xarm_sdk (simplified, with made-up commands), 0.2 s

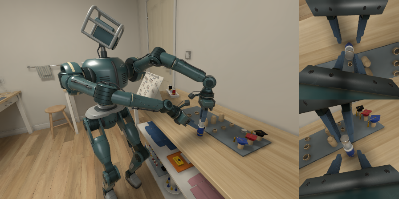R 549 228 80, 45 66 -61, 82 -57 -2, 48. L 577 267 111, -5 -5 -100, -65 76 0, 26. Base. Camera 881 -393 484, -70 62 -34, 68 73 -5
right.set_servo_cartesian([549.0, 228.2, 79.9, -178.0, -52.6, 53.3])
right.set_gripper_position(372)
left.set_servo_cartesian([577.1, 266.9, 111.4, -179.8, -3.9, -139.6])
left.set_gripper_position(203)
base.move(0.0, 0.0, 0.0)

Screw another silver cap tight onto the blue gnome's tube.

right.set_servo_cartesian([548.2, 227.0, 80.2, -177.9, -52.2, 53.3])
left.set_servo_cartesian([579.3, 269.0, 100.1, -179.9, -6.6, -139.6])
left.set_gripper_position(127)
base.move(0.1, -0.1, 0.0)
